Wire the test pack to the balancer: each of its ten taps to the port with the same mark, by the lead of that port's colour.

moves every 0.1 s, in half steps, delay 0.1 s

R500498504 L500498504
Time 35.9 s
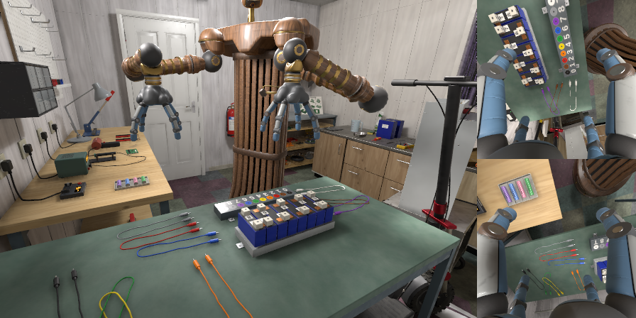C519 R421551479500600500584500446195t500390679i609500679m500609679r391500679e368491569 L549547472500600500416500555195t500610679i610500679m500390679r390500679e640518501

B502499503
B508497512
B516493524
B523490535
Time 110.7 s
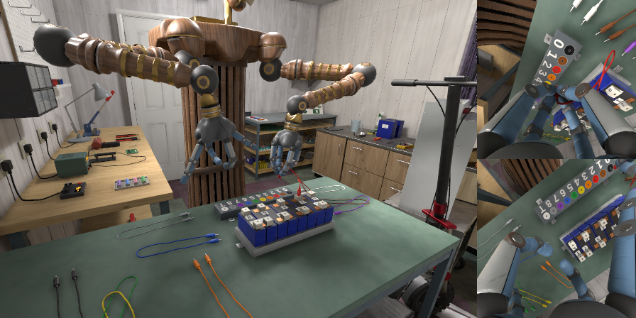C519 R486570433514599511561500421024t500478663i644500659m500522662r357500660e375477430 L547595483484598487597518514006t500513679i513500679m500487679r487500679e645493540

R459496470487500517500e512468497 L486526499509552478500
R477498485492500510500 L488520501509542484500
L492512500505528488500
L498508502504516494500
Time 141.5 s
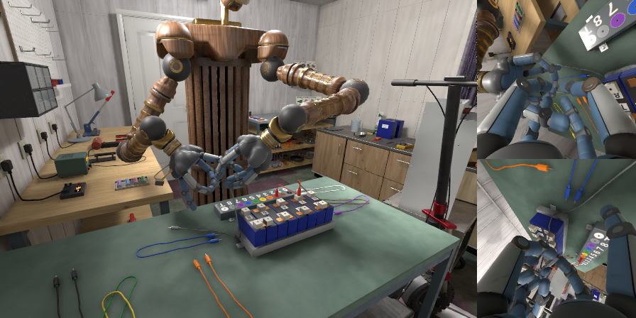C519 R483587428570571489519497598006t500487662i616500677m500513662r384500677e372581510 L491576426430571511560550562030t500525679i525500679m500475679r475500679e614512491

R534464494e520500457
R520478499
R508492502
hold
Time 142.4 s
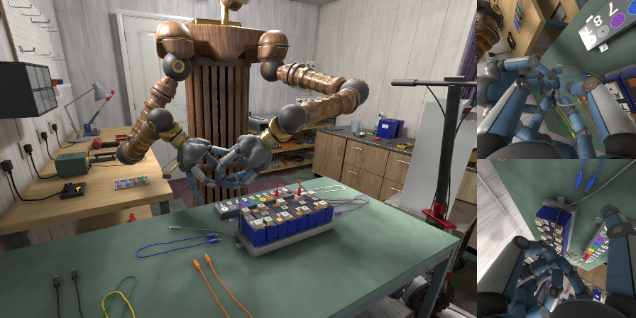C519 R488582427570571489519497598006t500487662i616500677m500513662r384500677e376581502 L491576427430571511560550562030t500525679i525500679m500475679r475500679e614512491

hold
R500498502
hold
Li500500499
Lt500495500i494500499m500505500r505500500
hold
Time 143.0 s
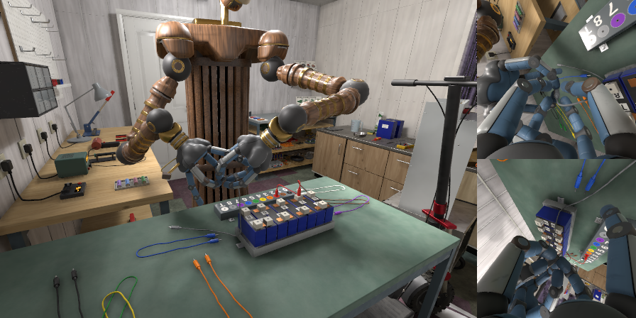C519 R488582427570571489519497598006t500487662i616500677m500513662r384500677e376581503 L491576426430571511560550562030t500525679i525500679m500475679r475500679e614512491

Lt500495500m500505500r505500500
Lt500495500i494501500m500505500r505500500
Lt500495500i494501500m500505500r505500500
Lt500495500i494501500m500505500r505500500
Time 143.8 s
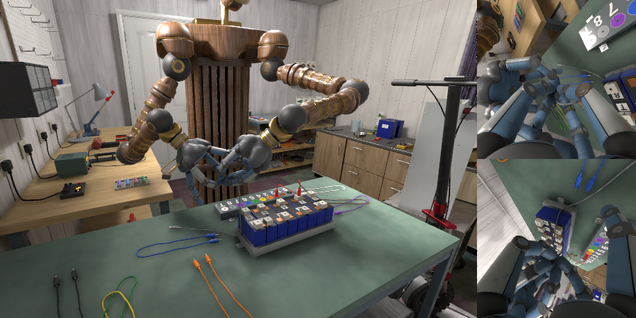C519 R488582427570571489519497598006t500487662i616500677m501513662r384500677e376581503 L491576426430571511560550562010t500514680i516499681m500485680r484500680e614512491

R502496504500498500500
Lt500490496i488500493m500511494r511500495
Lt500483491i478500485m500522487r522500488
Lt500479487i471501478m500529481r529500482
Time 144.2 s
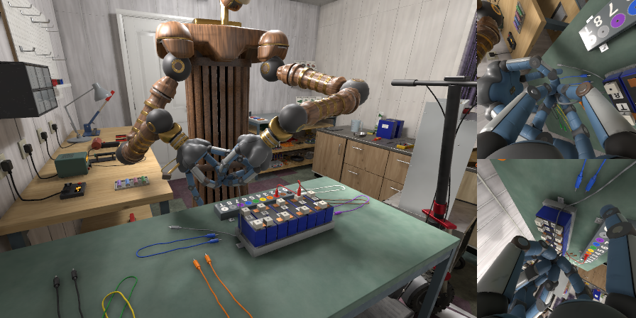C519 R488582427570571489518497598006t500487662i616500677m501512662r384500677e376581502 L491576427430570511560550562009t500515679i512500681m500486679r483500679e615512491

R500498504
Li472501480
Lt500481488
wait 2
Rt500509493m498486489r501500500e492492492
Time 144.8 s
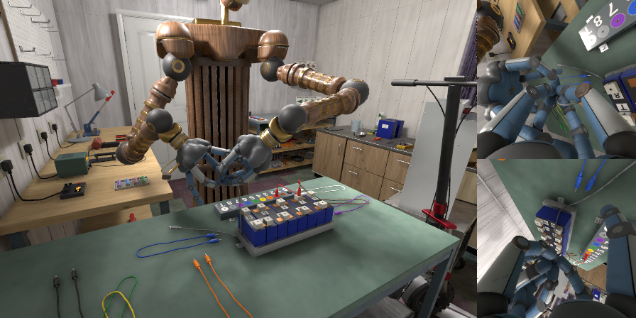C519 R488582427570571489518497598006t500487662i616500677m501512662r384500677e376581502 L491576427430571511560550562006t500513679i511499679m501487679r485500678e614512491

Re471476483
Re455464476
Re453458474
Re455456474
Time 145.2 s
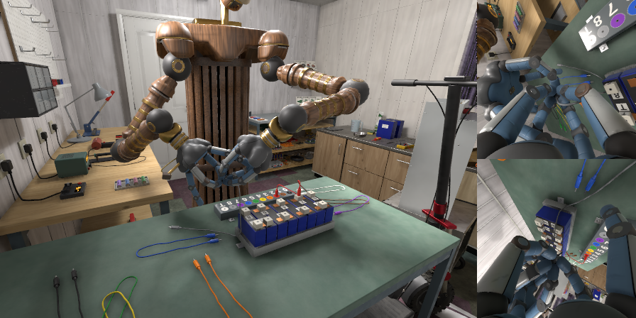C519 R488582427570571489518497598006t500487662i616500677m501512662r385500677e370576500 L491576427430571511560550562006t500513679i511499679m501487679r485500678e614512491

Re457454472
Re459454472
Re461452472 Li473502481m498527482
Re463450472
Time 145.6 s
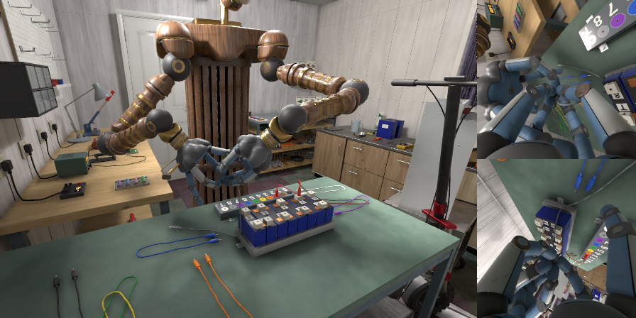C519 R488582427570571489518497598006t500487662i616500677m501512662r385500677e360566494 L491576427430571511560550562006t500513679i511499679m501487679r485500678e614512491

Re467450472
Re469448471
Re471446469
Re473446469
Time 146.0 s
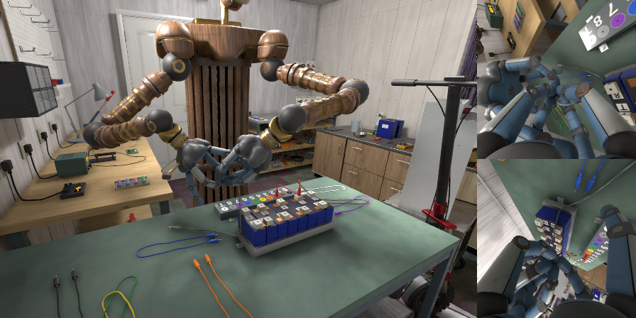C519 R488582427570571489518497598006t500487662i616500677m500512662r385500677e352555489 L491576427430571511560550562006t500513679i511499679m500487679r485500678e614512491

Re477446469
Re479444469
Re481442469
Re483442469
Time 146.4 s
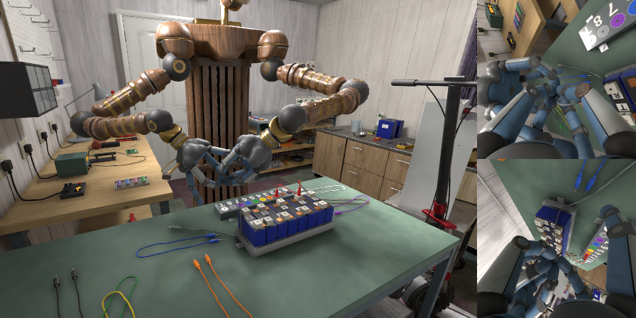C519 R488582427570571489518497598006t500487662i616500677m500512662r385500677e347542482 L491576427430571511560550562006t500513679i511499679m500487679r485500678e615512491

Re487440469
Re491452474
hold
hold
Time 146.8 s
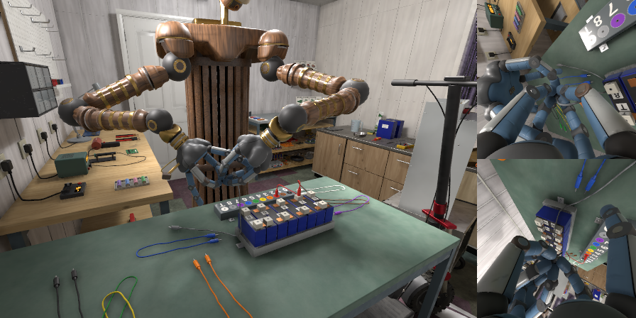C519 R488582427570571489518497598006t500487662i616500677m500512662r385500677e343530477 L491576427430571511560550562006t500513679i511499679m500487679r485500678e615512491

hold
Rt500506496m499491494
Rt500501499m500498499
Rt500499500m500501500
Rt500498500m500501500
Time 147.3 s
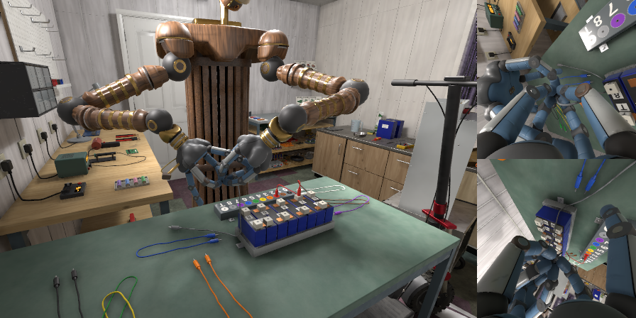C519 R488582427570571489518497598007t500486662i616500677m501513662r385500677e343530477 L491576427430571511560550562006t500513679i511499679m500487679r485500678e615512491

Rt500498499m500502499
Rt500498499m499503499
Rt500494500i510500495m499508500r490500495
Ri517500491m499509500r483500491
Ri519500489m499508501r483500491 Lt499481488i473503481m497527482r527502482
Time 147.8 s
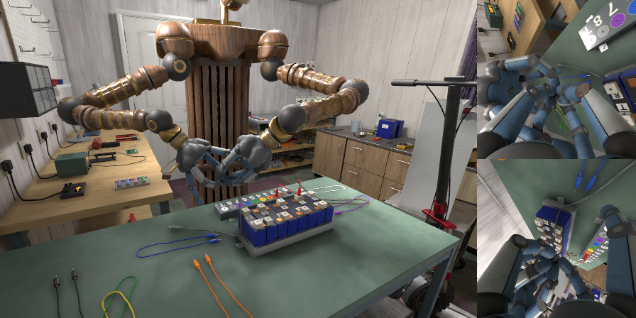C519 R488582427570571489518497598015t500482662i617500677m501517662r383500677e343530477 L491576426430571511560550562006t500513679i511499679m500487679r485500678e615512491

Ri516500489m499502501r484500489
R500500502i513500490r489500493
R494504504i511500491m500498500r487500491
R490508506r482500487
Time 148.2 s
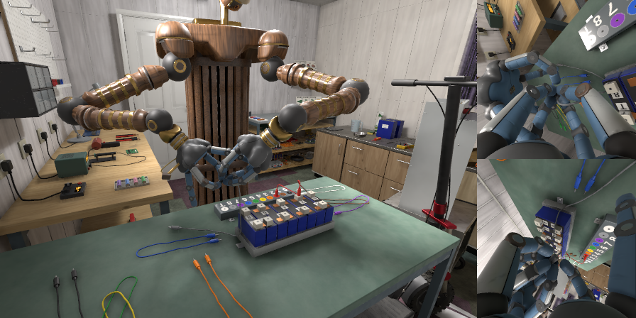C519 R488583427570571490518497598025t500478663i638500664m500523663r371500670e343530476 L491576426430571511560550562006t500513679i511499679m500487679r485500678e615511491

R486512507r483500487
R480518509r485500487
R467528512i501500499r486500487
R449524514r488500488
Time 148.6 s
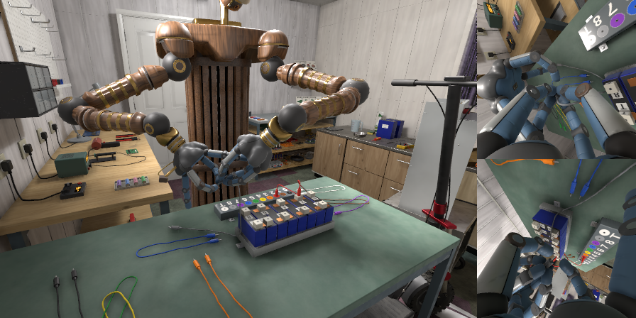C519 R484586428570571489518497598024t500478663i645500658m500522663r356500659e341530480 L491576427430571511561550562006t500513679i511499679m500487679r485500678e614511491

R433492517r496500496
R423460518r503500503
R421440518
R423450516500498510500r503500503
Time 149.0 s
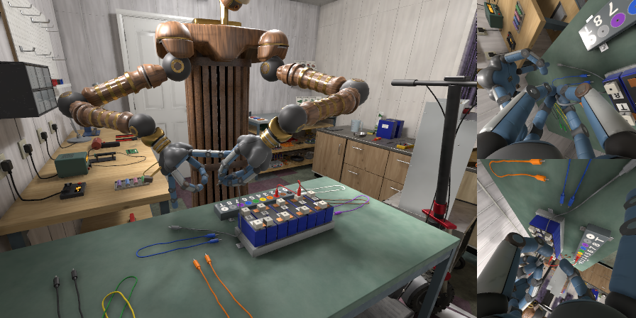C519 R470585430570570489518497598024t500478663i646500658m500522663r350500654e332524493 L491576427430571511560550562006t500513679i511499679m500487679r485500678e615512491

R432492511503494532500r502500502e483412477
R444540507505492554500e510402411
R454574500505488566500
R460586498507488568500 Lt499480488i474503482
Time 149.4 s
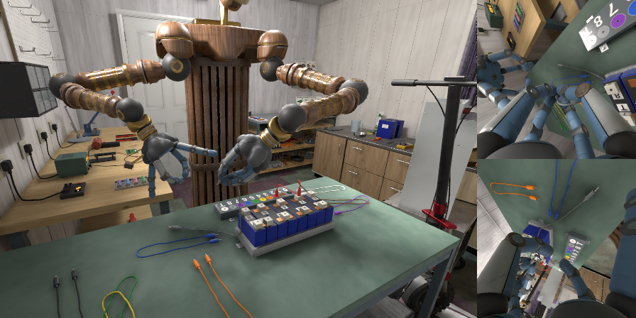C519 R454584433553584492515500599024t500478663i646500657m500522663r354500657e328506491 L491576427430571511560550562006t500513679i511499679m500487679r485500678e615512492

R464582500507488564500 Lt499480488
R468570501507490554500 Lt499480488
R478550501504494540500 Lt499480487r528501481
R486530501501496526500 Lt499480487
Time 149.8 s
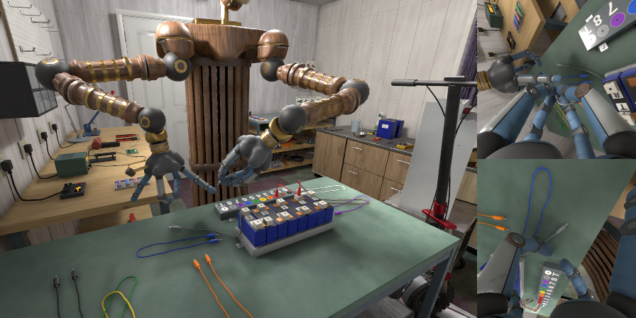C519 R444602432512599499507500600024t500478663i646500657m500522663r354500658e342498464 L491576426430571511560550562006t500513679i511500679m500487679r485500678e615512491

R494512502501496514500 Lt499480487m497526483
R500502502 Lt499481488i475503483m497525484r526501483
Lt499486491i482503488m497518489r520501487
Lt499486491
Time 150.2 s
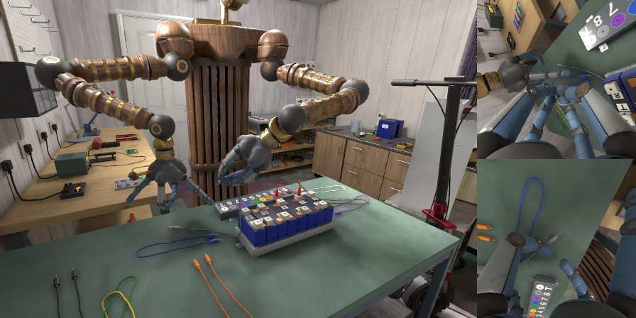C519 R441607432500600500504500600024t500478663i646500657m500522663r354500658e348497457 L491576427430571511560550562006t500513679i511500679m500487679r485500678e615512491

Lt499485491i482503489r521501487
R502500502 Lt499485491
R502522504500502500500 Lt499485491
R504550504500504500500 Lt499485491
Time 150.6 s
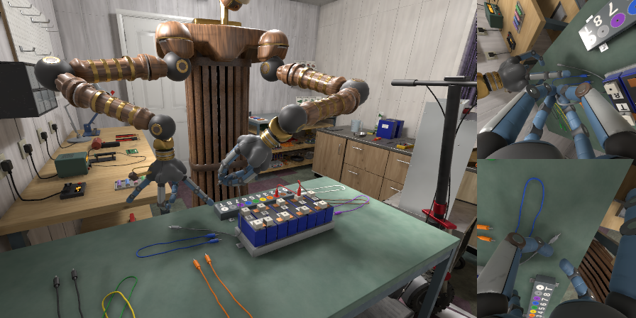C519 R441607432500600500504500600024t500478663i646500657m500522663r354500658e348497457 L491576427430571511560550562006t500513679i512500679m500487679r485500678e615512491

R504566502500504500500 Lt499485491
R504568502 Lt499485491
R502562502498502500500 Lt499485491
R500550502 Lt499485491
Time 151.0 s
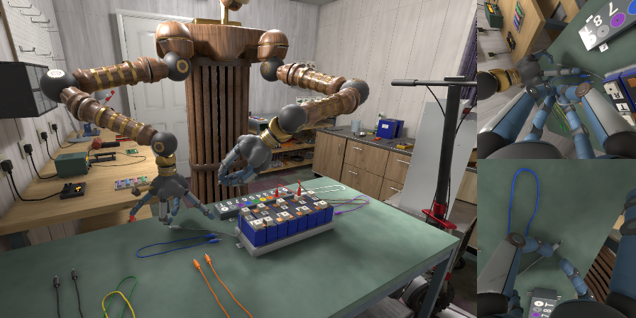C519 R442622432500600501507499600024t500478663i646500657m500522663r354500658e350507457 L491576426430571511560550562006t500513679i512500679m500487679r485500678e615512491

R500536504 Lt499485491
R502524504 Lt499485491
R502518502 Lt499485491
R500516502 Lt498485491
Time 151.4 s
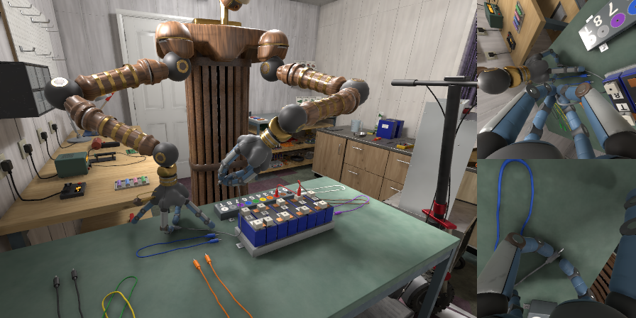C519 R442630432500600500507500600024t500478663i646500657m500522663r354500658e352513457 L491576427430571511560550562006t500513679i512500679m500487679r485500678e615512491

Lt498485491
Lt498485491
R502500502 Lt498484491
Lt498484491
Rt500501501m500499501 Lt498484491
R500500502t500504501m500496501 Lt498484491
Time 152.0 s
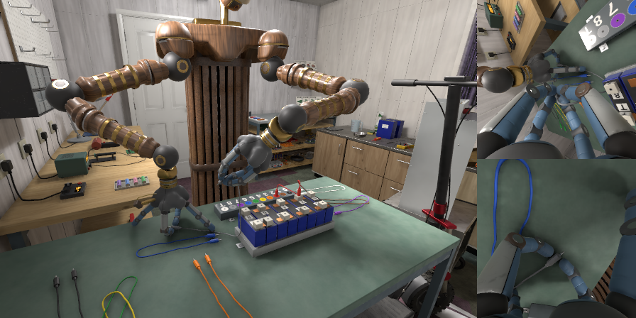C519 R442632432500600500507500600023t500479662i646500657m500521662r354500658e352514457 L491576427430571511560550562006t500513679i512500679m500487679r485500678e615512491

R498498502 Lt498484491
Rt500505500m500495500 Lt498484491
Rt500505500m500495500 Lt498484491
Rt500505500m500495500 Lt498484491
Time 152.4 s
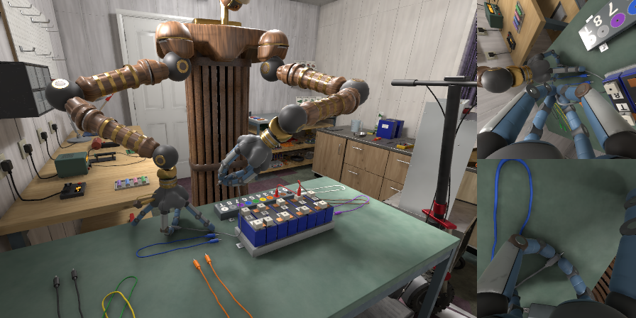C519 R442632432500600500507500600015t500483663i646500657m500517663r354500658e352514457 L491576427430571511560550562006t500513679i512500679m500487679r485500678e615512491

Rt500505500m500495500 Lt498484491m498518490
Rt500503498i499500501m500496497 Lt498484490
Rt500507494i494500505m500489492r504500503 Lt498484490
Rt500511491i492500506m500483487r508500507 Lt498484490
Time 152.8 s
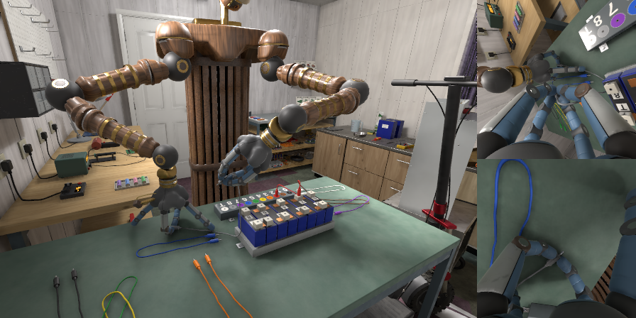C519 R442631432500600500507500600008t500487664i646500658m500515664r354500658e352514457 L491576427430571511560550562006t500513679i512500679m500487679r485500678e615512491

Ri492500506r508500507 Lt498484490
Ri492500506r508500506 Lt498484491
Ri492500506r508500506 Lt498484491m497519489
Ri492500505r508500506 Lt498484490
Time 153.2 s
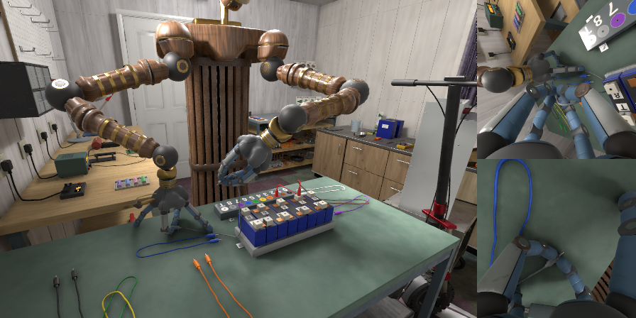C519 R442632432500600500507500600006t500488662i638500663m500513662r361500664e352514457 L491576426430571511560550562006t500513679i512500679m500487679r485500678e615512491

R500478502i492500505r508500506 L504496502508490494500t498484490
R502452504i492500505 L506494500519478485500t498484490
R506434508502498492500i492500505r505500503 L510490500527468479500t498483490i481502488m497520488r523502486
R511424518503496482500i492500504 L514488501531458475500t498482488i478502486m497523486r525502484e485424475
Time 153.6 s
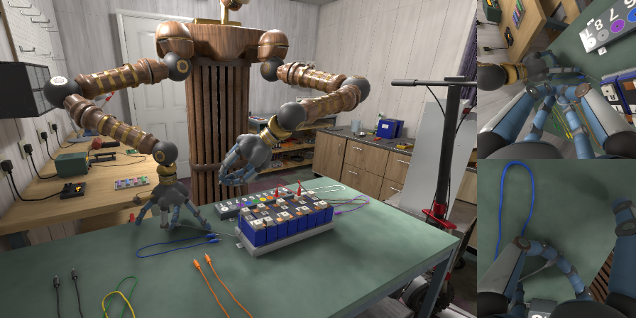C519 R442627432500600500507500600006t500488662i630500669m500513662r369500670e351511457 L492576426433573511557542570006t500513679i512500679m500487679r485500678e614508490

R519412531504490468500i492500504r502500501 L514486501531454473500t498480487i475502484m497525484r528501482e479412473
R526400541506486452500i493500504r504500503 L514488501531452471500t498479487i474503483m497526483r529501481
R530394547507484442500r505500503 L514490499529450473500t498480487
R534392548505484438500i496500503r504500502 L514490499527448473500t498480487e467424480
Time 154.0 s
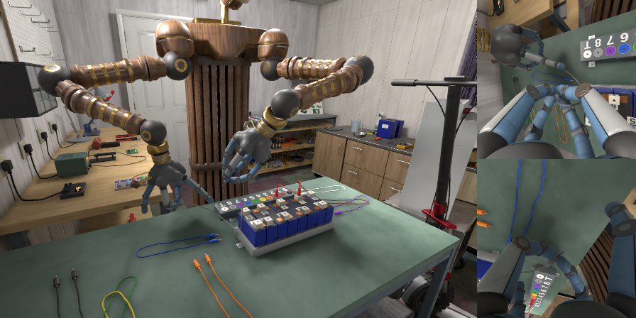C519 R446607438523597504500496600006t500488662i621500674m500513662r372500671e339502470 L495574426445583509534513593006t500513679i511499679m500487679r485500678e611489485

R534400542503486442500i496500502r499500499 L518492497523446473500t498480487r528502481e463420482
R530414537502488448500r501500500 L518494497521446473500t498480487e459424484
R523434529502492460500r503500501 L516494497521446475500t498480487e455432484
R517454519501494472500 L514496499519444475500t498480487r528501481e449434484
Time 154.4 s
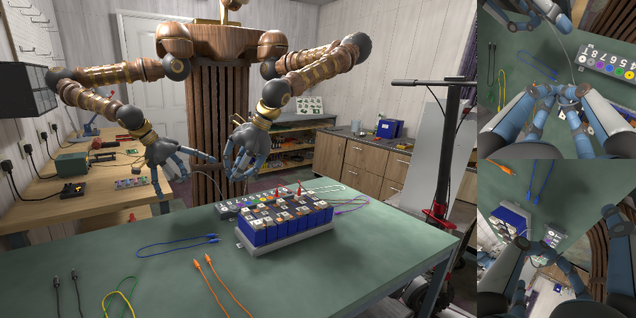C519 R454585448560579512487496599006t500488662i617500676m500513662r375500673e326505494 L499573425460591506494491599006t500513679i511500679m500487679r485500678e604471482

R511476512501496484500r504500502 L514496499515442475500t498480487e447436486
R504492506r505500502 L516496499513442475500t498480487e445442489
L516498499511442475500t498480487e457470488
L514498499507442476500t498480487i475503483e475502487
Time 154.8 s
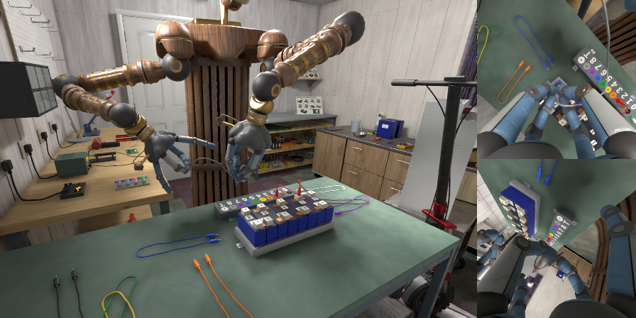C519 R456579450569571514483497599006t500488662i616500677m500513662r380500675e325510501 L503573424475597504450484585006t500513679i511500679m500487679r485500678e593457479

L512500499505440476500t498480487e477510487
L514504499503440478500t498480487e471506485
L512508499501444480500t498480487e467502486
L512516499499450482500t498480487e475516485
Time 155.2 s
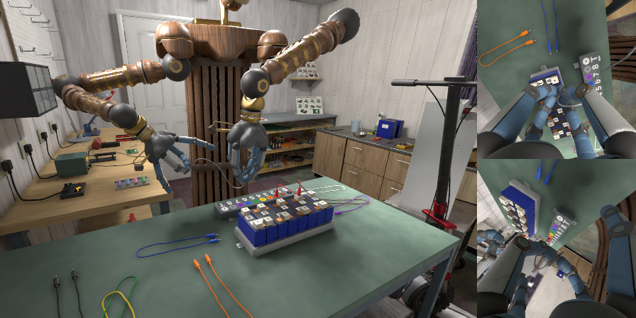C519 R456579450569571514483496599006t500488662i616500677m500513662r384500677e325510501 L506573423491600501416492553006t500513679i511500679m500487679r485500678e588456477

L512532501497468488500t498480487e485534485
L508546502t498480487
L504534502t498481487i477503485m497525484r527501482
Lt498485491i483503490m497518489r521501487
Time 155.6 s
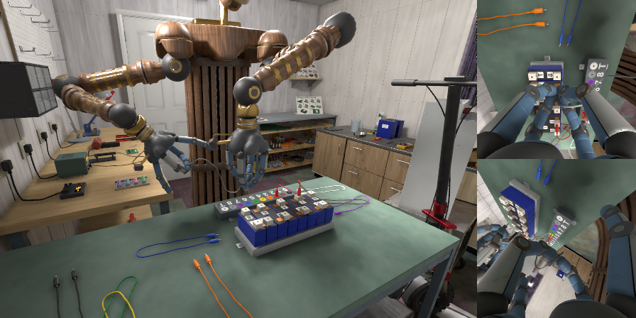C519 R456579450569571514483496599006t500488662i616500677m500513662r384500677e325510501 L508580422500600500405500531006t500513679i511500679m500487679r485500678e585461474

L500498504t498485491
Lt498484490r522501486
Lt498484490
Lt498484490
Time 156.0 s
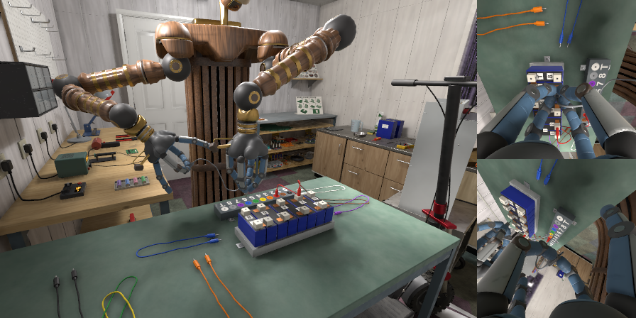C519 R456579450569571514483496599006t500488662i616500677m500513662r384500677e325510501 L508582422500600500405500531006t500513679i512500680m500487679r485500678e585462474

L504498502t498484490
Lt498484490
Lt498484490
Lt498484490
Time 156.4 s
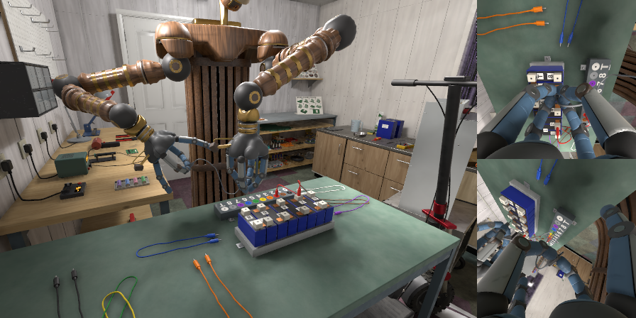C519 R456579450569571514483496599006t500488662i616500677m500513662r384500677e325510501 L508582422500600500405500531006t500513679i512500680m500487679r485500678e586462474

Lt498484490
Lt498484490
Lt498484490i483502490
L502504502t498484490
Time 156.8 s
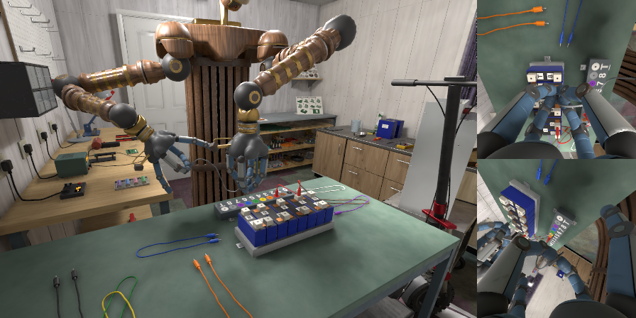C519 R456579450569571514483496599006t500488662i616500677m500513662r384500677e325510501 L508582422500600500405500531006t500513679i512500680m500487679r485500678e586462474

L502518504t498484490
L502528504t498484490
L502534504500498498500t498484490
L502532504t498484490e488522491
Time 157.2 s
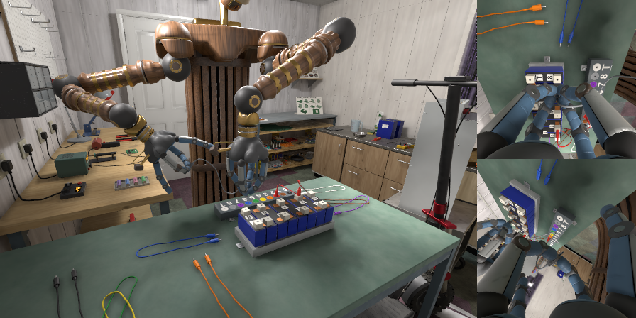C519 R456579450569571514483496599006t500488662i616500677m500513662r384500677e325510501 L508586422500600500405500531006t500513679i512500680m500487679r485500678e585465473

L500526504500500500500t498484490e490518492
L500520504t498484490e492514494
L502516504t498484490
L502510502t498484490r522502486
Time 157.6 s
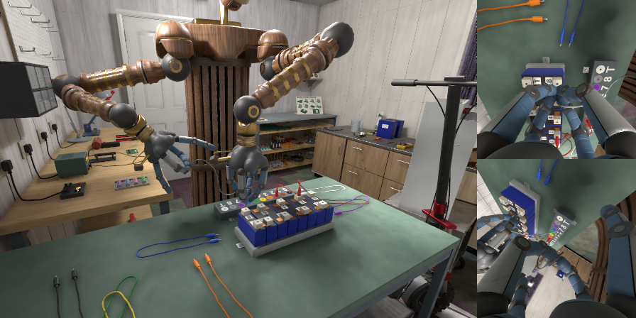C519 R456579450569571514483496599006t500488662i616500677m500513662r384500677e325510501 L509592423501600500405501530006t500513679i512500680m500487679r485500678e584468472

L500508502t498484490
L500506502t498484490
Lt498482489i480502488m497521487r524501485
Lt497480487i478502485m497524485r527501482
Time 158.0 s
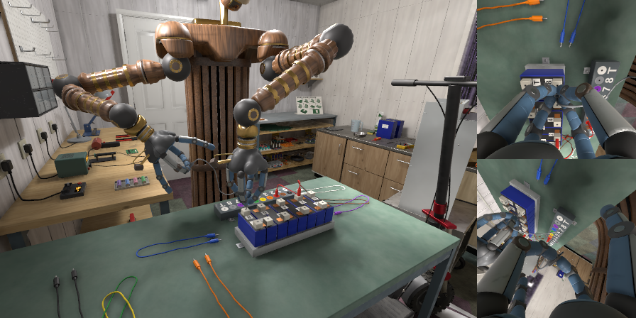C519 R456579450569571514483496599006t500488662i616500677m500513662r384500677e325510501 L508594422501600500405501530006t500513679i512500680m500487679r485500678e583469471

Lt497479486i475502483m498526483r529501480
L502506504t497479487r527501482
Lt497480487
L502506504t497480487m497526483
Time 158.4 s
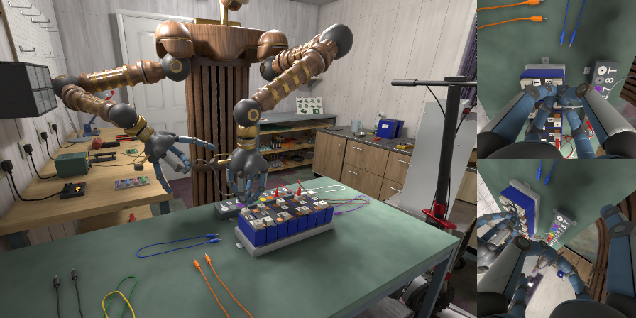C519 R456579450569571514483496599006t500488662i616500677m500513662r384500677e325510501 L508594422501600500405501530006t500513678i511500679m500487679r485500678e583470471

L502510504t497480487
L502512504t497480487i476503484
Lt497480487
Lt497480487
Lt497480487
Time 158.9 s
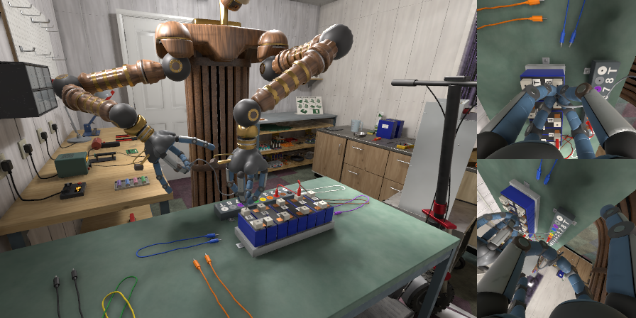C519 R456579450569571514483496599006t500488662i616500677m500513662r384500677e325510501 L508594422501600500405501530006t500513678i511500679m500487679r485500678e583470471

Lt497480487
L502508504t497480487
L502502504t497480487
L502496504t497480487
L504498504t497479487
L504500504t497481488i478502486m497524485r525502484
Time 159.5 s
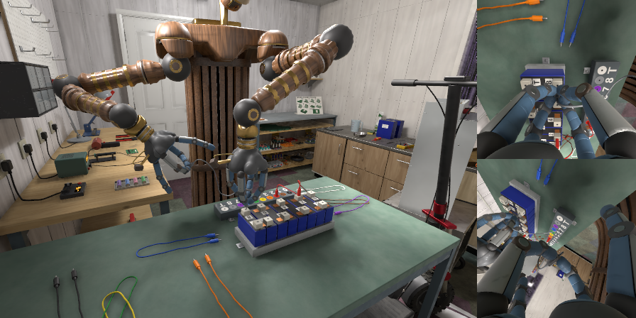C519 R456579450569571514483496599006t500488662i616500677m500513662r384500677e325510501 L509594422501600500405501530006t500513678i511500679m500487679r485500678e583470471

L504506506t497484490i483502489m497519488r521502487
L502508504t497482489i480502487m497522486r523502485
L502508504t497480487i477502485m497525484r527501482
Lt497479487i476502484m497526483r529501480
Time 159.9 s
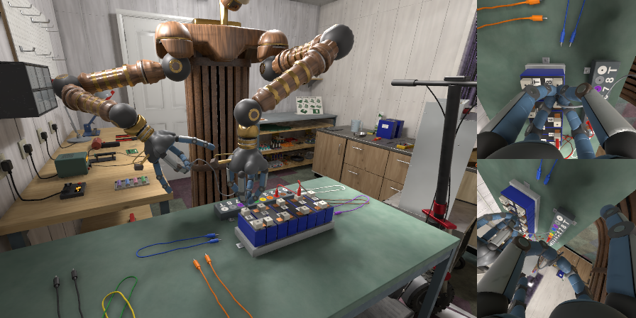C519 R456579450569571514483496599006t500488662i616500677m500513662r384500677e325510501 L509594423501600500405501530006t500513679i512500679m500487679r485500678e584470471

Lt497479487r527501482
Lt497479487
L504506504t497479486
L504500504t497479486
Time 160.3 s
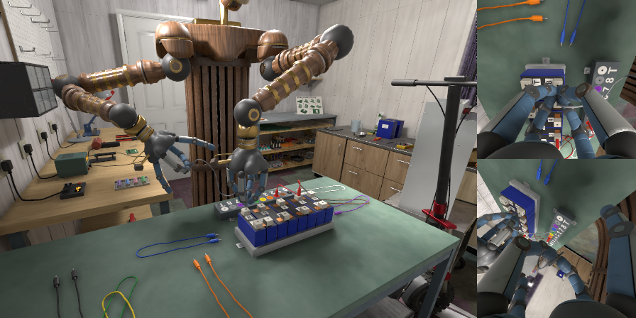C519 R456579450569571514483496599006t500488662i616500677m500513662r384500677e325510501 L509594422501600500405501530006t500513678i511500679m500487679r485500678e584470471

L502496504t497479486
L498494502t497479486
L496496502t497483490i482503489m497520488r522502487
L498500502t497485491i484503491m497518490r519502489
